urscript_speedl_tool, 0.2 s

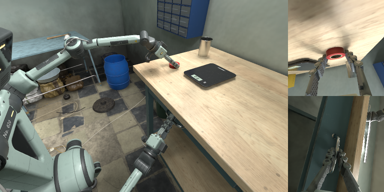R 110 509 453, 58 -38 72, -38 -91 -18, 10. L 162 385 784, 70 68 22, -30 -1 95, 59. Camera 562, -3 63 78, 100 4 0

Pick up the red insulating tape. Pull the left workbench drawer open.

speedl(in_tool([0.035, 0.036, -0.079, 0.00, 0.00, 0.00]), a=5) # right
rq_move(253) # right
speedl(in_tool([-0.028, -0.002, -0.060, 0.00, 0.00, 0.00]), a=5) # left
rq_move(145) # left
